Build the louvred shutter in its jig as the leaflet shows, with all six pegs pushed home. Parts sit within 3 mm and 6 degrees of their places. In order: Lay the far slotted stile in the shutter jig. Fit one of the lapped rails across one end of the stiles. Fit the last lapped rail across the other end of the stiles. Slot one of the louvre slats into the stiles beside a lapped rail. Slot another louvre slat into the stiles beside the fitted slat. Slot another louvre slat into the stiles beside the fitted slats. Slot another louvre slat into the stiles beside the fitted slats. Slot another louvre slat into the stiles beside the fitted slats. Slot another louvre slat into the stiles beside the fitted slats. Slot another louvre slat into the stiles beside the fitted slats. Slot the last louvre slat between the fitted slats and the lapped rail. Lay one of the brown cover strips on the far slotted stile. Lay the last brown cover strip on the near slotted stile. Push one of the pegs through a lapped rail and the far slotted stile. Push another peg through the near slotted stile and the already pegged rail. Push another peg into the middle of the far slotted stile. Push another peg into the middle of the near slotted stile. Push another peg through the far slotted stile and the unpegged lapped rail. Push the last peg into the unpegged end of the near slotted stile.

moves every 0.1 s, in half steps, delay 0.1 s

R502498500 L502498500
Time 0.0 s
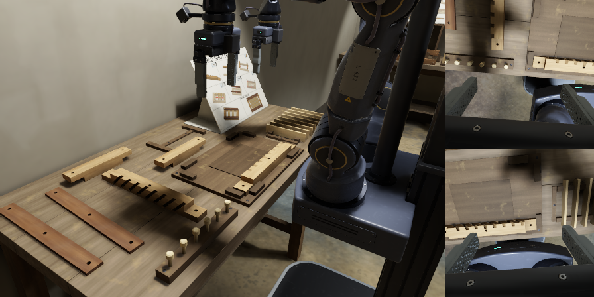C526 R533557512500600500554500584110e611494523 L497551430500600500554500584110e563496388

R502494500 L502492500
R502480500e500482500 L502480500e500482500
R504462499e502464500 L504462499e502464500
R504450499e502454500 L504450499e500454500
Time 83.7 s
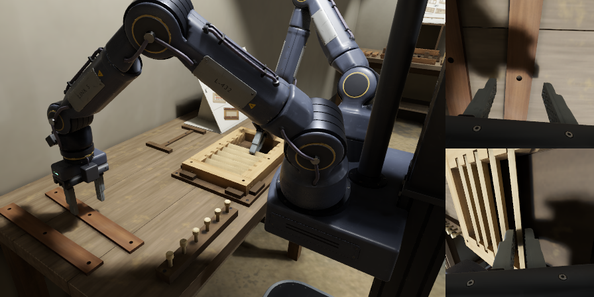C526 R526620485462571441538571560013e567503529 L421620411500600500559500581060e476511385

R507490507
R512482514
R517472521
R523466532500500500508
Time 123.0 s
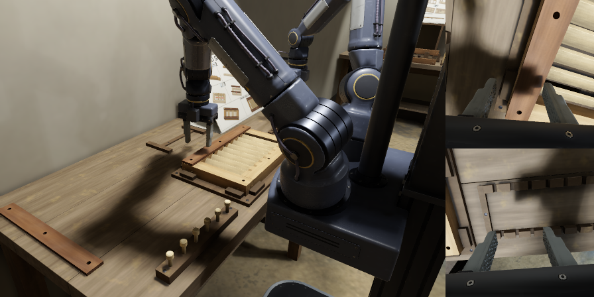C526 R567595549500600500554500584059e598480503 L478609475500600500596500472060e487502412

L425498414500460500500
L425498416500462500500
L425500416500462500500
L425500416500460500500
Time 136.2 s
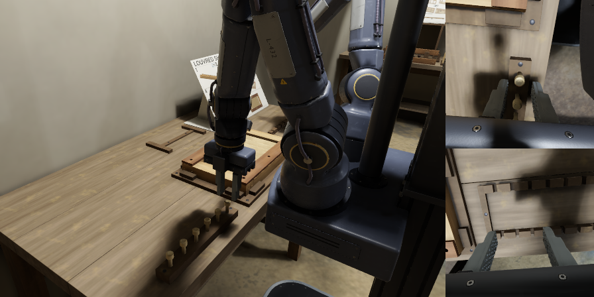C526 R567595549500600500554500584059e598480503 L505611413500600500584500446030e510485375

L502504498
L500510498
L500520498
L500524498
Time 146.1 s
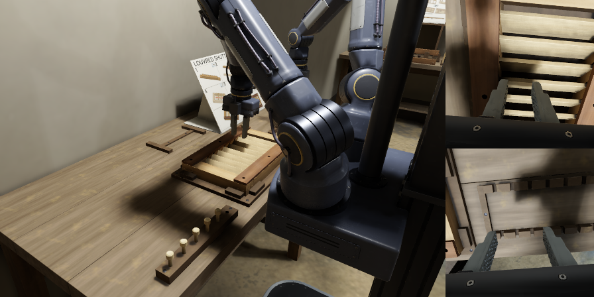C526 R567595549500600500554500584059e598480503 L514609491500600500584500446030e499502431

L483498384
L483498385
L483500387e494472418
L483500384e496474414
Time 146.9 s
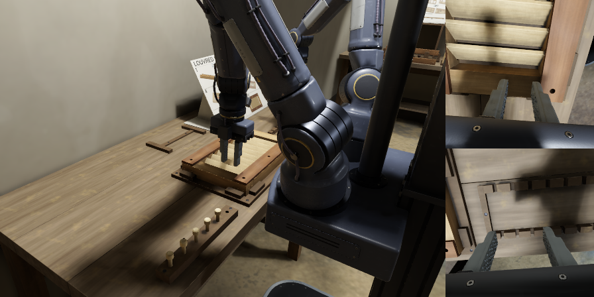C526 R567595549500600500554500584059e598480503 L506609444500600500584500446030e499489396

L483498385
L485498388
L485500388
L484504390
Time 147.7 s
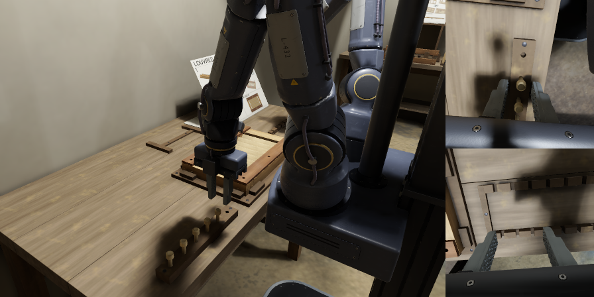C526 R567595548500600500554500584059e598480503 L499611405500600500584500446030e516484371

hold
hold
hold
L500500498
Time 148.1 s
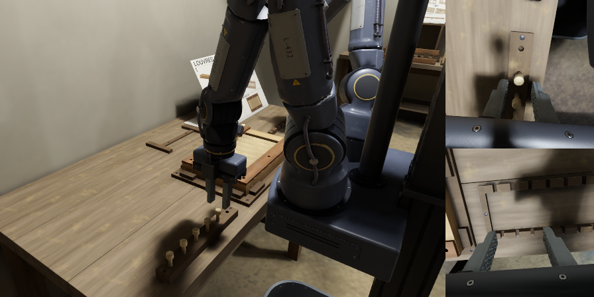C526 R567595549500600500554500584059e598480503 L499611404500600500584500446030e516484370

hold
L500504498
L500508500
L500518500
L500526498
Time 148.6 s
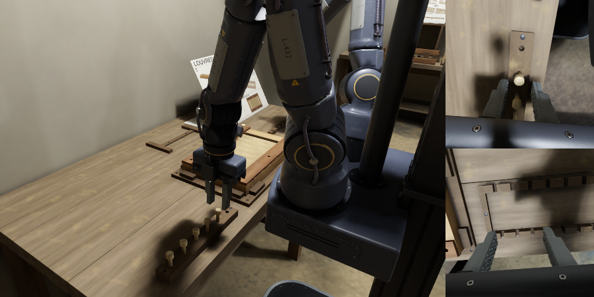C526 R567595549500600500554500584059e598480503 L499612404500600500584500446030e512485372

L502524498
L502516498
L502508500
hold
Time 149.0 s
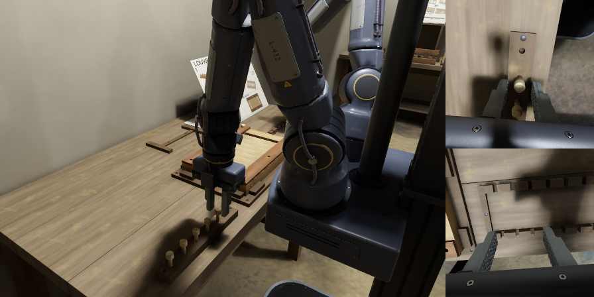C526 R567595549500600500554500584059e598480503 L499617404500600500584500446030e507487374

hold
L500498498500500500470
hold
hold
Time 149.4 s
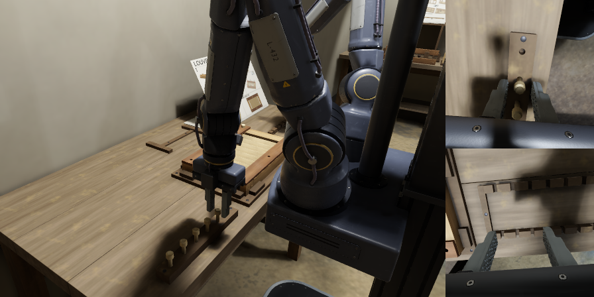C526 R567595549500600500554500584059e598480503 L499617404500600500584500446030e507487374

hold
hold
hold
hold
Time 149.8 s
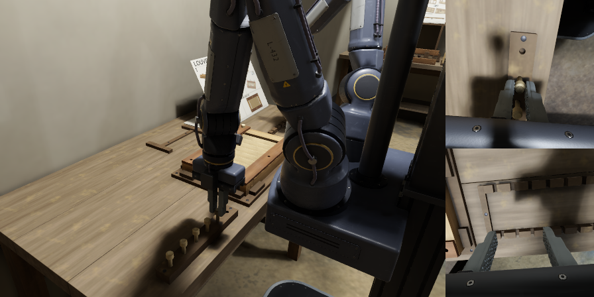C526 R567595549500600500554500584059e598480503 L499617404500600500584500446013e507487374

L500492498
L500482498
L502466498
L504452501
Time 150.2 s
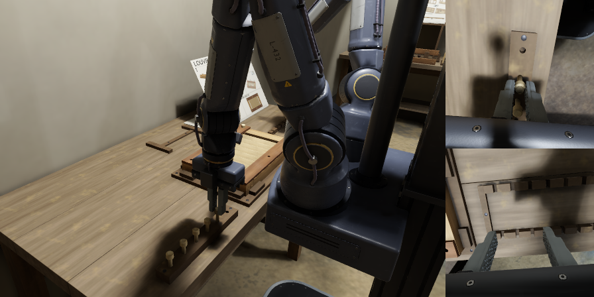C526 R567595549500600500554500584059e598480503 L499615404500600500584500446013e512485372

L513442518
L525438541
L539452568
L552470588
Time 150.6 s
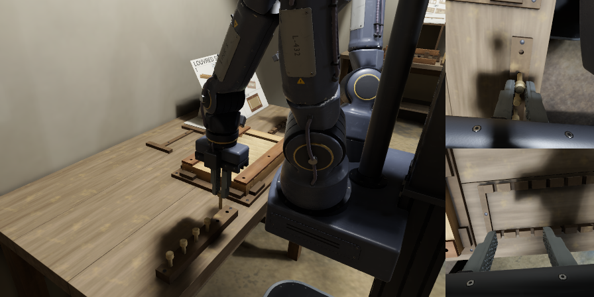C526 R567595548500600500554500584059e598480503 L502603410500600499584500446013e524481368

L556486599
L559494604
L559498604
L559500604
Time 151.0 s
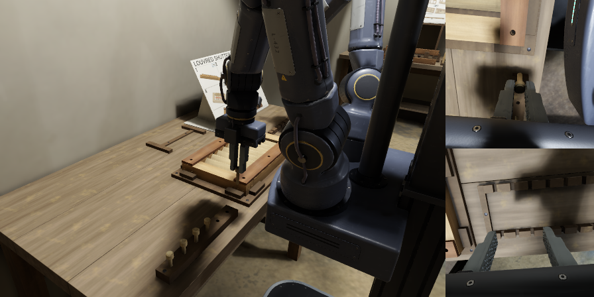C526 R567595549500600500554500584059e598480503 L514600430500600499584500446013e512483380

L559502604
L560502602502500500500
L560502602
L560500602
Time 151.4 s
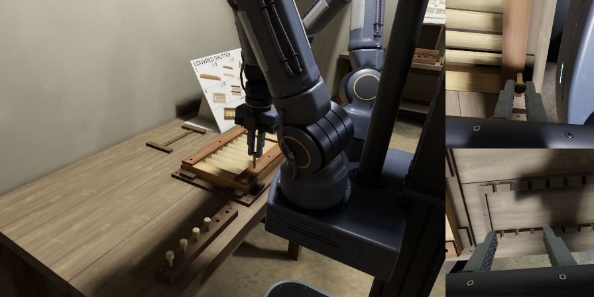C526 R567595549500600500554500584059e598480503 L526600451500600499584500446013e506486403

L559500604
L558500599
L560500602
L558500599e519534591
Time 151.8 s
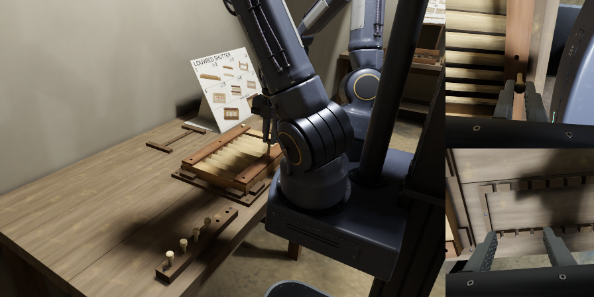C526 R567595549500600500554500584059e598480503 L538600472500600499584500446013e509491424

L558500601
L556502599
L555504593
L550508586
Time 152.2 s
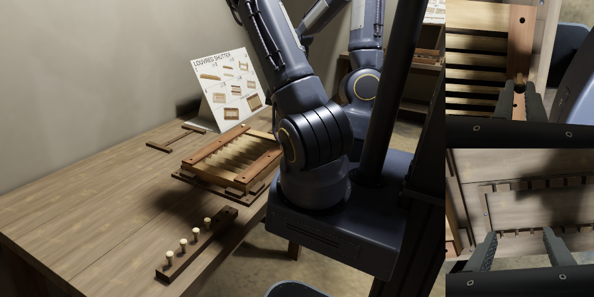C526 R567595549500600500554500584059e598480503 L551600493500600499584500446013e515499441

L539510568
L525512543
L511510518
hold
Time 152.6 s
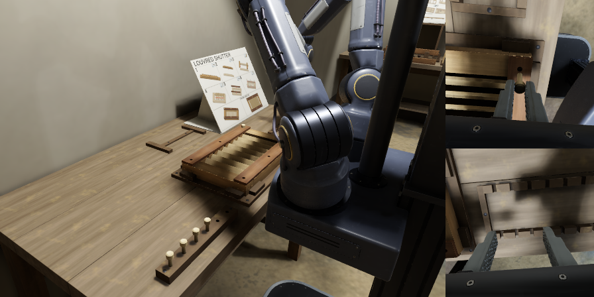C526 R567595549500600500554500584059e598480503 L558603505500600499584500446013e521504450

hold
hold
hold
L501500496
L501502496498500502500
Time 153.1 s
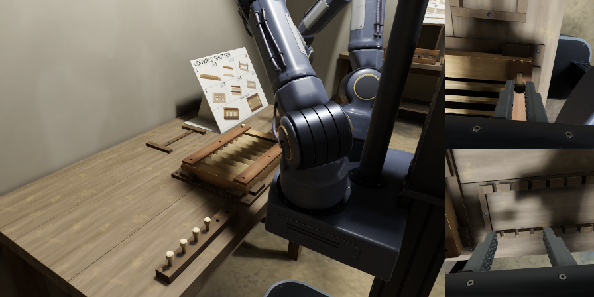C526 R567595549500600500554500584059e598480503 L558603505500600500584500446013e521504450

L501506496
L500506498
L500508498
L500508498
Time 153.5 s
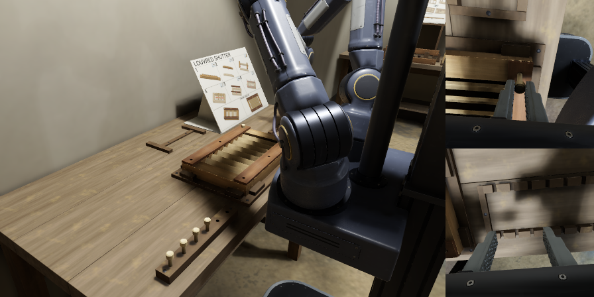C526 R567595549500600500554500584059e598480503 L558605505499600499584500446013e521505451

L501510496
L501512496
L500512498
L500510498
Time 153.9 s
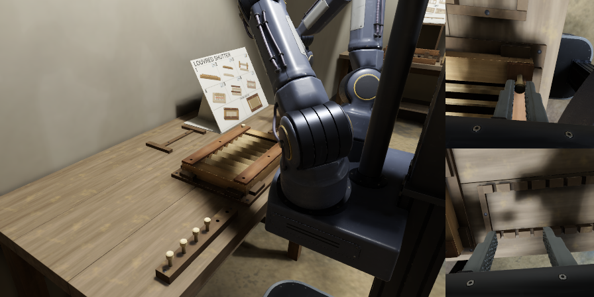C526 R567595549500600500554500584059e598480503 L558607505499600499584500446013e521506452

L500510498
L503510496
L503510496
L500510498
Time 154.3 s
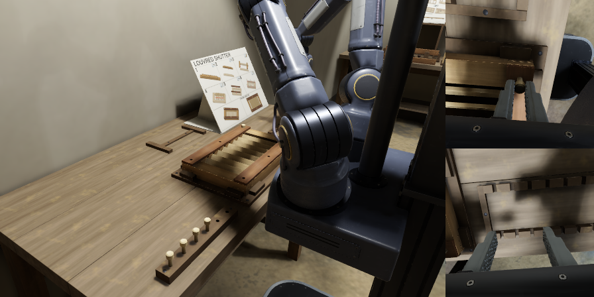C526 R567595549500600500554500584059e598480503 L558610505499600499584500446013e522507453

L500512498
L500512498
L500510498
L500510498
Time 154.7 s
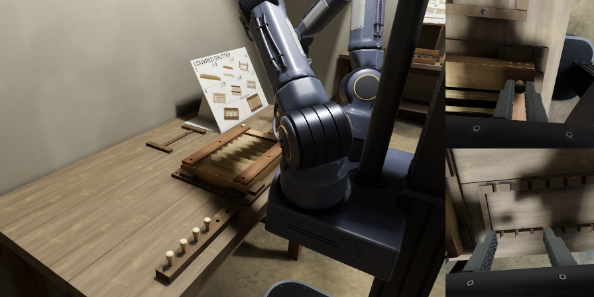C526 R567595549500600500554500584059e598480503 L558612505499600499584500446013e522508454

L500510498
L500510498
L500508498
L500506498
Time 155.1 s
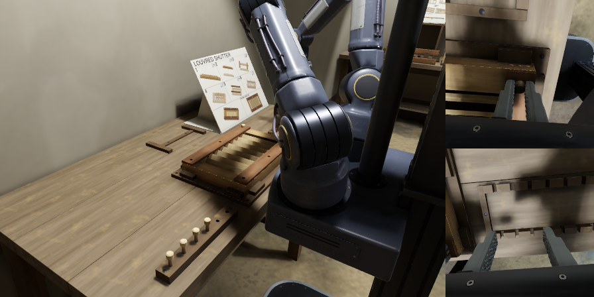C526 R567595549500600500554500584059e598480503 L558614505499600499584500446013e522509454

L500498498
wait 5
L500500498500500500510
L501500496
hold
hold
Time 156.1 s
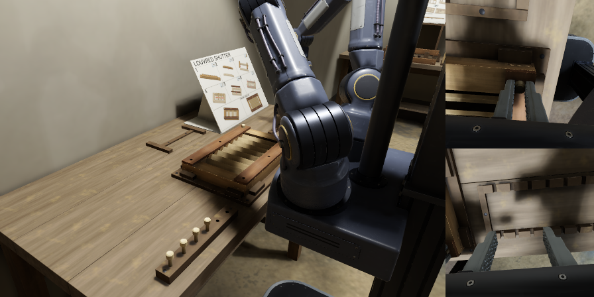C526 R567595549500600500554500584059e598480503 L558614505499600499584500446013e522509454

hold
L500498498
hold
L500494498
L500490498
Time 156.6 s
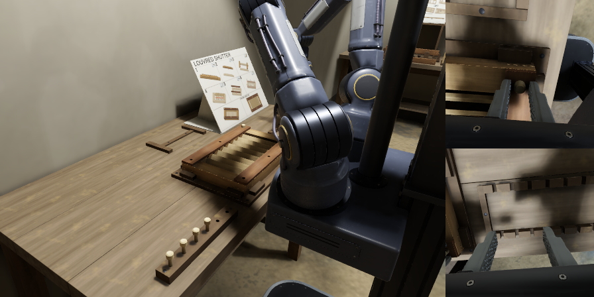C526 R567595549500600500554500584059e598480503 L558614505499600498584500446023e522509454

L500484498
L500478498500500500507
L491478480
L477486456
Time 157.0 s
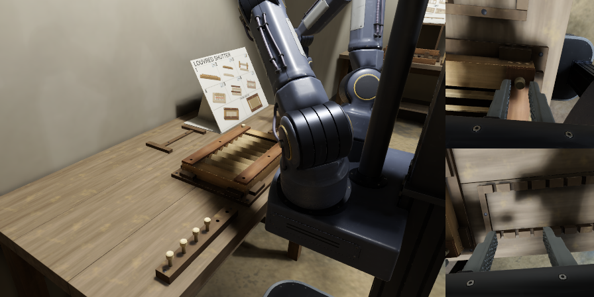C526 R567595549500600500554500584059e598480503 L557610504499600498584500446029e521507452

L460492426
L449496408
L444496399
L446498399
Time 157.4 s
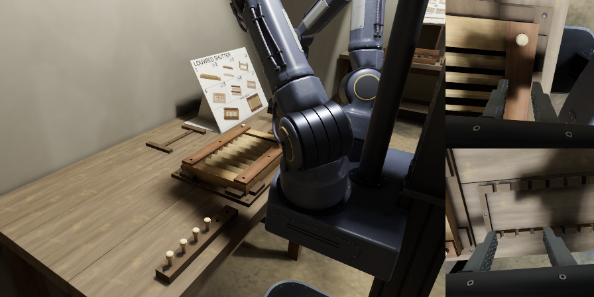C526 R567595549500600500554500584059e598480503 L548609488499600499584500446030e514499440

L445498397500500500500
L446500399
L445500397
L445498397
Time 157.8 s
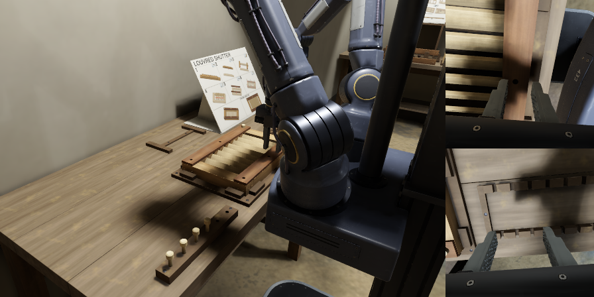C526 R567595549500600500554500584059e598481503 L536609467499600499584500446030e508492424

L444498399500500500500
L444498399
L444500399
L446500399
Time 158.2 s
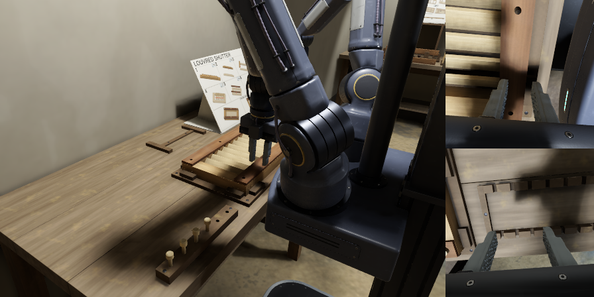C526 R567595549500600500554500584059e598481503 L524609447499600500584500446030e505487405

L446500401500500500500
L446498399
L446498399
L446498401
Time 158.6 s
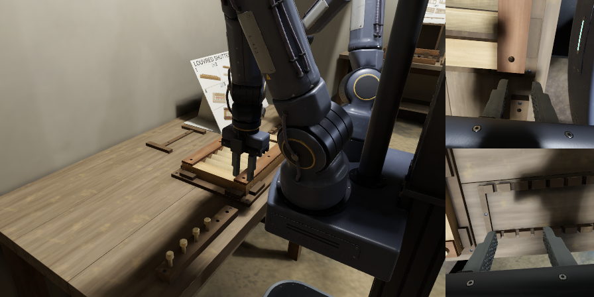C526 R567595549500600500554500584059e598481503 L512609427500600500584500446030e508485384

L444500399
L445500397
L448500404500500500500
L447502408
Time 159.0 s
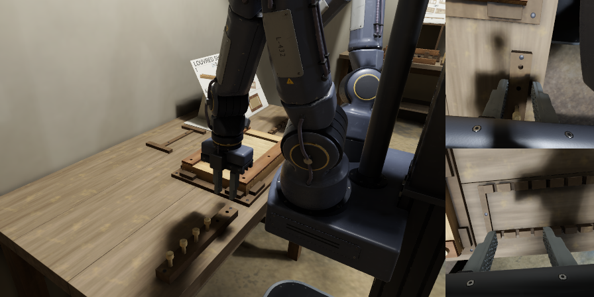C526 R567595549500600500554500584059e598481503 L501609407500600500584500446030e517483371

L458506426
L470508450
L484506475
L493502491
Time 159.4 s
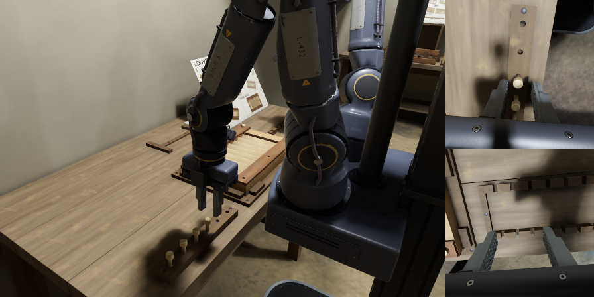C526 R567595549500600500554500584059e598481503 L494611395500600500584500446030e519483368

hold
hold
hold
hold
L502500500
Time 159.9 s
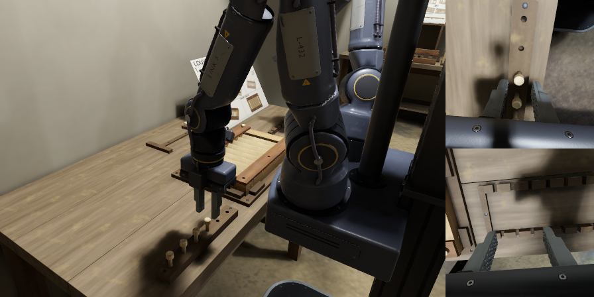C526 R567595549500600500554500584059e598481503 L494611395500600500584500446030e519483368

hold
L502500500
hold
hold
L502504500
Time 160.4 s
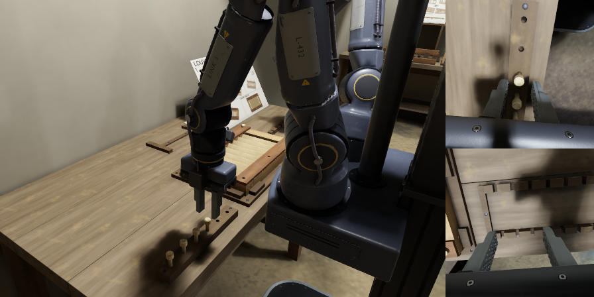C526 R567595549500600500554500584059e598481503 L494611395500600500584500446030e518483368

L500510500
L500520500
L500526498
L500524498
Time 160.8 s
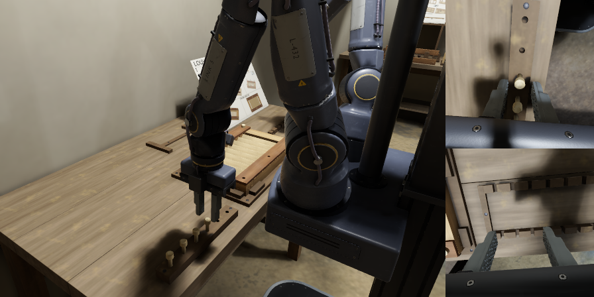C526 R567595549500600500554500584059e598481503 L493615396500600500584500446030e513485370

L500516498
hold
hold
hold
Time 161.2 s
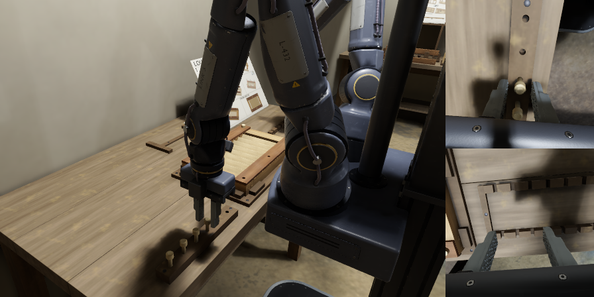C526 R567595549500600500554500584059e598481503 L493617395500600500584500446030e510486371

L502500500500500500470
hold
hold
hold
L502498498
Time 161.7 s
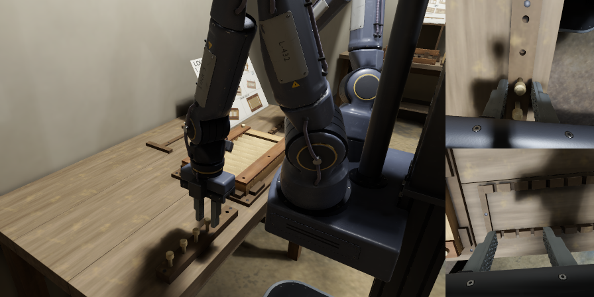C526 R567595549500600500554500584059e598481503 L493617396500600500584500446019e509486371

hold
hold
hold
L500494498
L500484498
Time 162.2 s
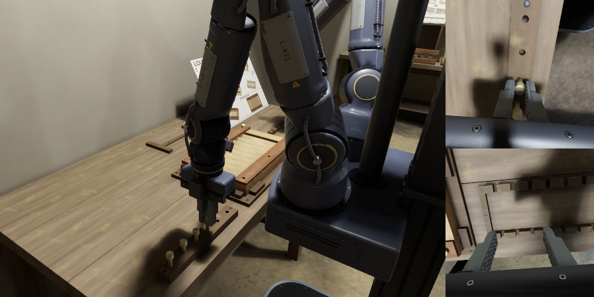C526 R567595549500600500554500584059e598481503 L493617396500600500584500446013e510486370

L500470498
L502458498
L502446513
L504438537
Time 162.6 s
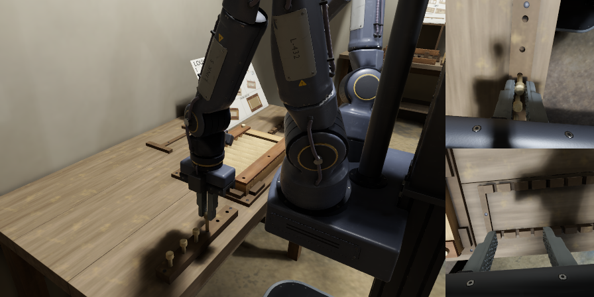C526 R567595549500600500554500584059e598481503 L493610396500600500584500446013e521483368

L505446568
L506464594
L506482609
L505492611
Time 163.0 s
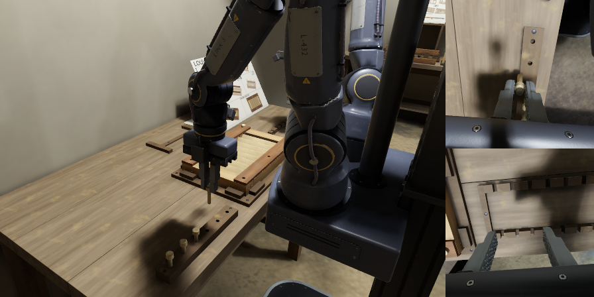C526 R567595549500600500554500584059e598481503 L494601411500600499584500446013e520482370

L505496614
L505500612e422522562
L507500615
L507500615
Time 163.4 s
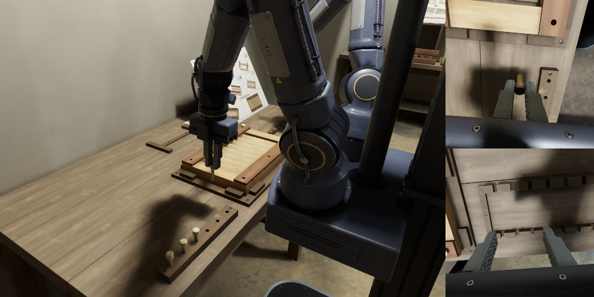C526 R567595549500600500554500584059e598481503 L495600434500600499584500446013e505486383

L505500612
L505500612
L505500612
L507500611
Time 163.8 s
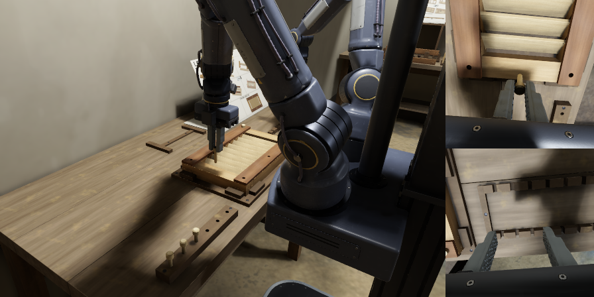C526 R567595549500600500554500584059e598481503 L497600458500600499584499446013e496492401

L507500613
L505500611
L504502608
L503506600
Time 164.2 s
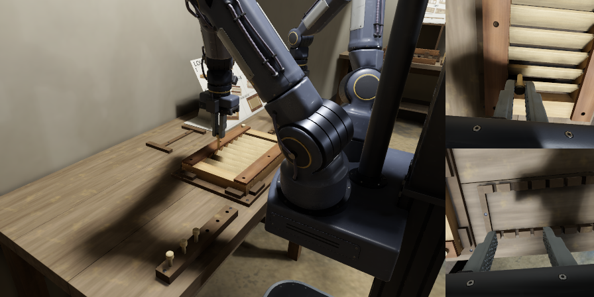C526 R567595549500600500554500584059e598480503 L498600481500600499584499446013e494499419

L504510582
L503514551
L502510525
hold
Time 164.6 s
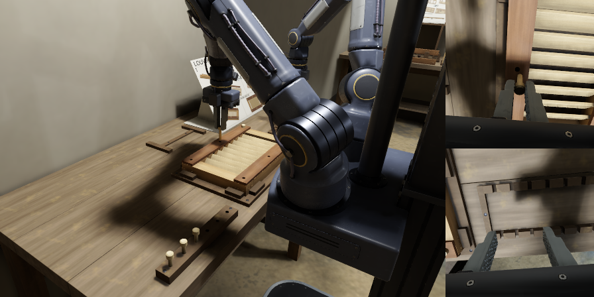C526 R567595549500600500554500584059e598480503 L499603496500600499584499446013e494505430

L500500500
hold
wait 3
L501498494
hold
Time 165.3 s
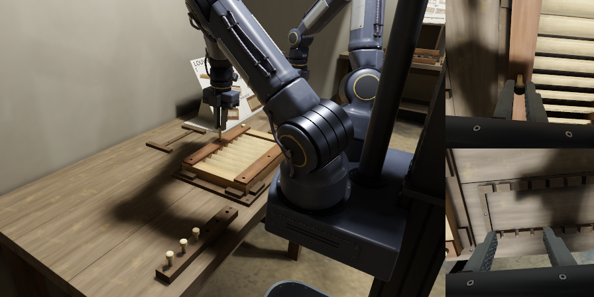C526 R567595549500600500554500584059e598481503 L499603497500600500584500446013e494505430

hold
hold
L500500498
L502504498500500502500
L502506500
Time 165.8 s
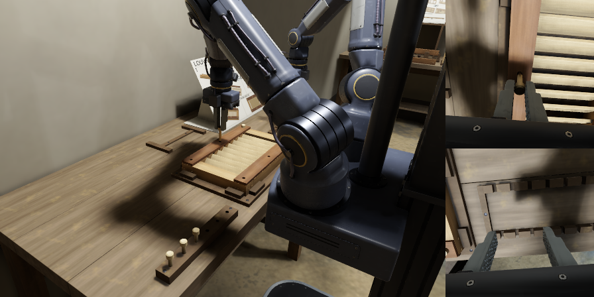C526 R567595549500600500554500584059e598481503 L499603497500600500584500446013e494505430

L502508498
L500508498
L500508498
L500508498
